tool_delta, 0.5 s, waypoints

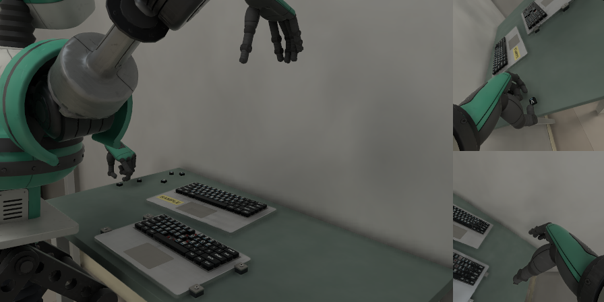R 77 46 890, 0 100 0, 72 0 69, 96, tips 15 -12 123, 21 106 124, 4 106 125, -13 107 122, -28 104 102. L -341 484 1367, 1 100 -1, -81 1 59, 18, tips 17 -24 106, 17 -70 107, 6 -43 74, -10 -40 66, -21 -39 59. Base. Camera 500, 1 26 96, 100 -2 0

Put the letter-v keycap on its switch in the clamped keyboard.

R500500500 L498502510501500499499t500499500i500501500r500500500l500500500
